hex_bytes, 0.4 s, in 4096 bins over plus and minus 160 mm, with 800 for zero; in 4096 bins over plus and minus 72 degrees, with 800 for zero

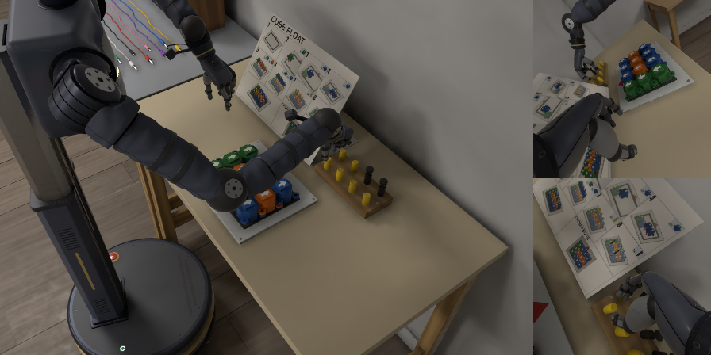R 173 997 1016, 0 100 0, 43 0 90, 29, tips 15 25 124, 24 69 126, 6 69 125, -10 40 66, -21 39 59. L -145 960 1195, 0 100 0, -73 0 69, 41, tips 15 -8 125, 15 -85 125, 6 -43 74, -10 -40 66, -21 -39 60. Camera 1089, 0 74 68, 100 0 0

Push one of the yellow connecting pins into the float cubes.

7FD7FD92C800800800C7D80180D8038007EA8028007DB8078027FC80D800800800800800800800800800918800800800800800800800800800800800800800800800
